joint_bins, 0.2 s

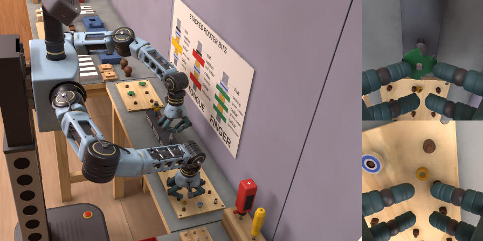R joints 105 85 -118 101 98 -72 -155, 425 -415 32, 4 17 -98, -98 20 0, 14, tips 19 -15 109, 19 15 109, -19 15 109, -19 -15 109. L joints 102 -13 -108 59 -66 73 72, 469 -146 98, 1 -10 -99, 100 9 0, 20, tips 19 17 109, 19 -19 110, -19 -10 105, -19 10 105. Torso joints 653. Base. Camera 6 -1347 1044, 31 76 -57, 94 -32 9

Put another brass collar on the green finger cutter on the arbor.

128 128 128 128 128 128 128 33 128 128 128 128 128 128 128 128 128 128 128 128 127 128 129 128 128 129 121 13 128 128 128 128 128 128 128 128 128 128 128 128 128 128 128 128
